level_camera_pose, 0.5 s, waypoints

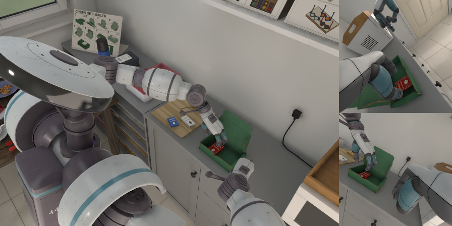R 280 1001 659, 9 95 31, 62 -30 72, 0, tips 30 54 100, 26 60 154, 9 54 93. L 205 1048 908, 12 98 15, -68 -3 73, 57, tips 21 -19 153, 30 -97 154, 6 -97 155. Base. Camera 1958, -1 69 72, 100 1 0
R570750415509595531562470572000t500500500i500500500m500500500 L551762477512598515432497573057t500500500i500500500m500500500 B500500500

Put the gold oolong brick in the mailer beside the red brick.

Rt501500500i500499500 L531760490521597508420513559069t500506500i500494500m500494500
